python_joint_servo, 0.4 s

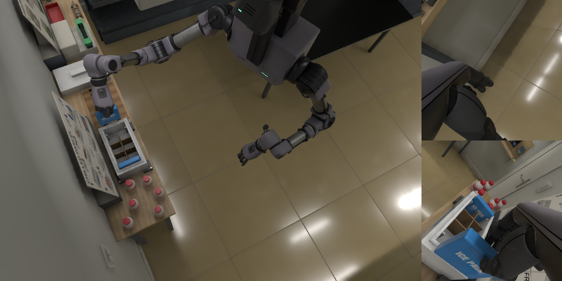R joints 36 34 90 63 -94 -62, 598 -398 1085, 28 -8 -96, 39 92 3, 17, tips 14 29 125, 22 61 126, 5 61 125, -12 42 56, -28 39 51. L joints -24 24 128 -150 85 150, 241 205 872, -22 25 -94, -67 66 33, 96, tips 15 12 123, 26 -105 124, 5 -106 125, -16 -106 122, -40 -102 103. Torso joints 527. Base. Camera 855 296 2369, -33 -18 -93, -63 77 7
right.servo_j([0.629, 0.587, 1.572, 1.098, -1.638, -1.082])
right.gripper.move(0.017)
right.move_thumb(0.014, 0.029, 0.125)
right.move_index(0.022, 0.061, 0.126)
right.move_middle(0.005, 0.061, 0.125)
right.move_ring(-0.012, 0.042, 0.056)
right.move_little(-0.028, 0.039, 0.051)
left.servo_j([-0.418, 0.416, 2.238, -2.624, 1.490, 2.616])
left.gripper.move(0.096)
left.move_thumb(0.015, 0.012, 0.123)
left.move_index(0.026, -0.105, 0.124)
left.move_middle(0.005, -0.106, 0.125)
left.move_ring(-0.016, -0.106, 0.122)
left.move_little(-0.040, -0.102, 0.103)
torso.move(0.527)
base.move(0.000, 0.000, 0.000)

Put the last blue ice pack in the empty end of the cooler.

right.servo_j([0.647, 0.494, 1.568, 1.003, -1.651, -1.080])
right.gripper.move(0.002)
right.move_thumb(0.017, 0.049, 0.118)
right.move_index(0.021, 0.049, 0.122)
right.move_middle(0.005, 0.055, 0.122)
right.move_ring(-0.012, 0.042, 0.057)
right.move_little(-0.027, 0.039, 0.052)
left.servo_j([-0.417, 0.416, 2.236, -2.621, 1.488, 2.617])
